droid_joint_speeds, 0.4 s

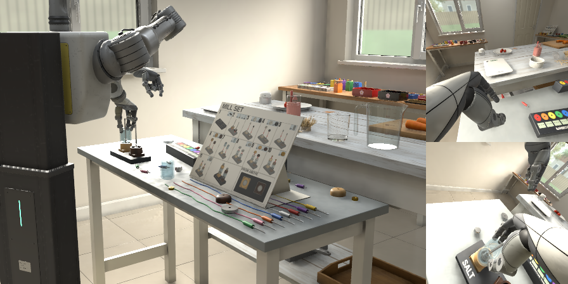R joints 107 17 -108 100 -117 65 -59, 530 84 118, -1 2 -100, 100 -7 -1, 42, tips 14 21 134, 26 79 135, 7 79 135, -11 47 60. L joints 71 45 -59 86 90 -51 31, 746 56 241, -25 -43 -87, -87 49 1, 16, tips 15 -28 134, 16 -74 136, 6 -47 80, -11 -43 71. Torso joints 724. Base. Camera -1281 -1116 529, 89 39 -22, 40 -92 0

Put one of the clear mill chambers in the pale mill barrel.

[-0.01, -0.01, 0.00, -0.01, -0.01, 0.00, 0.00, 0.73, -0.004, -0.042, 0.009, 0.002, 0.019, 0.004, 0.000, 0.017, 0.006, 0.000, 0.000, 0.000, 0.00, 0.00, 0.00, 0.00, 0.00, 0.00, 0.00, 0.85, 0.000, 0.000, 0.000, 0.000, 0.000, 0.000, 0.000, 0.000, 0.000, 0.000, 0.000, 0.000, 0.000, 0.000, 0.000, 0.000]
